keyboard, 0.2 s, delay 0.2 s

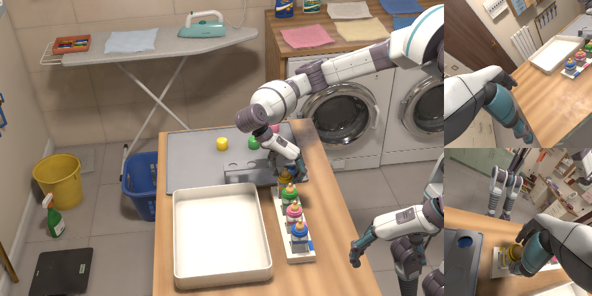R 151 1147 1354, -1 100 -1, 92 0 -38, 54, tips 22 21 153, 30 95 154, 5 95 154. L 323 917 770, 0 100 -1, 99 0 -13, 119, tips 21 14 152, 30 -130 154, 6 -130 154. Base. Camera 1268, -4 60 80, 100 6 0

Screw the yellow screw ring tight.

R> x12 thumb 1 -1 -1 index 0 3 -1 middle 0 5 0
